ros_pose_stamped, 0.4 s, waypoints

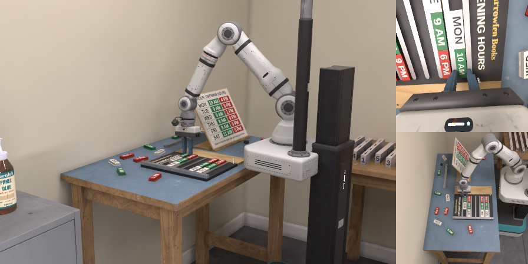R 468 203 34, -6 8 -99, 99 11 -6, 23. Base. Camera -1015 1860 669, 63 -74 -24, -76 -65 0
pose: {position: {x: 0.4682, y: 0.2030, z: 0.0341}, orientation: {x: -0.666, y: -0.745, z: -0.007, w: 0.050}}
gripper: {position: 0.0230}
base: {forward: 0.0000, left: 0.0000, turn_left: 0.000}

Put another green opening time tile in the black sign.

pose: {position: {x: 0.4671, y: 0.2067, z: 0.0339}, orientation: {x: -0.666, y: -0.744, z: -0.007, w: 0.051}}
gripper: {position: 0.0000}
base: {forward: 0.0002, left: 0.0000, turn_left: 0.000}
